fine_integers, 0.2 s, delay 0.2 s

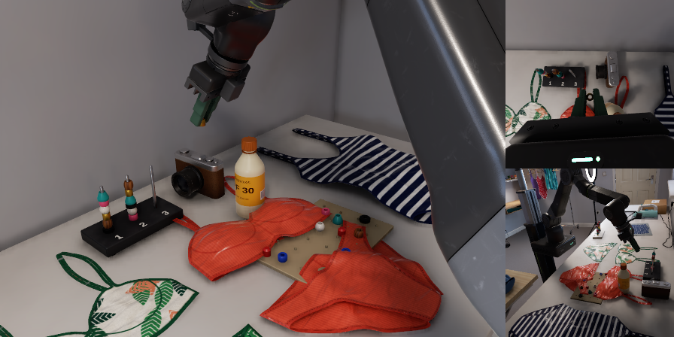R 789 -167 221, 47 14 -87, 28 -96 0, 13. Base. Camera 77 274 526, 70 -55 -45, -62 -78 -1
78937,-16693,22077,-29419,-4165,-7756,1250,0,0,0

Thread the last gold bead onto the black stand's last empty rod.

83664,-10090,18330,-29183,-4852,-7734,48,18,7,-4
